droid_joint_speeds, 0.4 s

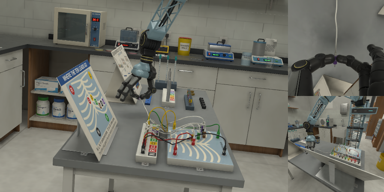R joints 29 84 -25 66 -126 -40 87, 667 -522 874, 11 6 -99, 95 28 13, 3, tips 0 -15 158, 30 96 176, 0 11 161, -30 96 176. Torso joints 834. Camera 908 1137 1298, -15 -96 -24, -99 13 9

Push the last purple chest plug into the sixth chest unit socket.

[-0.01, -0.13, 0.02, 0.05, -0.13, -0.67, 0.24, 1.00, 0.000, 0.000, 0.000, 0.000, 0.000, 0.000, 0.000, 0.000, 0.000, 0.000, 0.000, 0.000, 0.001]
